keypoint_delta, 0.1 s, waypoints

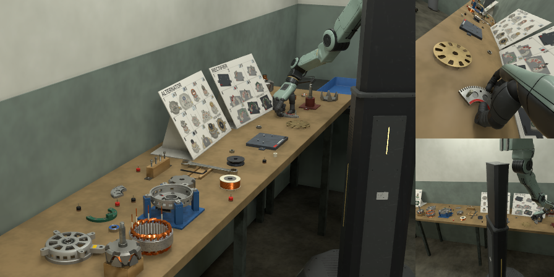R 381 888 2994, 3 100 -4, -76 0 -66, 18, tips 23 31 128, 23 83 129, 8 53 88, -13 48 78. Base. Camera 884, 0 32 95, 100 0 0

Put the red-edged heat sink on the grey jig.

R501498500489500490511500510t501513495i502487495m500500496r500500496 B500500500
